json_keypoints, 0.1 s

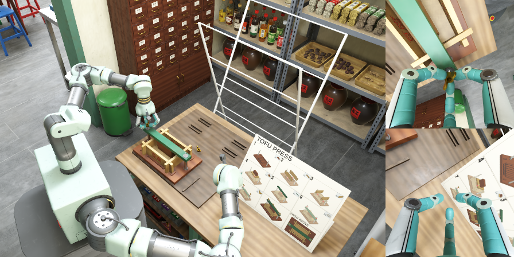R 572 -165 164, 45 34 -83, 67 -74 5, 29, tips 0 -22 146, 19 11 147, -19 11 147. L 421 335 140, -2 -6 -100, -96 -28 3, 13, tips 0 14 132, 14 -7 132, -12 -6 132. Base. Camera 17 -775 1243, 37 62 -69, 86 -51 1
{"right": {"points": [518.1, -206.2, 263.4, 555.4, -147.0, 162.9, 587.8, -183.1, 165.4], "thumb": [0.0, -22.4, 146.4], "index": [19.5, 11.1, 146.8], "middle": [-19.4, 10.8, 146.7]}, "left": {"points": [422.9, 342.1, 260.1, 405.2, 330.5, 140.9, 436.5, 339.6, 139.8], "thumb": [0.0, 14.2, 132.2], "index": [13.8, -7.3, 132.4], "middle": [-11.8, -6.1, 132.2]}, "base": [0.0, 0.0, 0.000]}

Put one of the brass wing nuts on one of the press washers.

{"right": {"points": [517.8, -206.5, 263.4, 555.1, -147.0, 163.1, 587.6, -183.1, 165.6], "index": [19.8, 10.7, 146.2], "middle": [-19.3, 10.3, 146.5]}, "left": {"points": [422.5, 342.3, 254.3, 411.1, 332.5, 134.8, 430.3, 338.0, 134.2], "thumb": [0.0, 11.3, 130.4], "index": [7.7, -2.7, 128.6], "middle": [-7.0, -5.2, 129.3]}, "base": [0.1, 0.0, 0.000]}
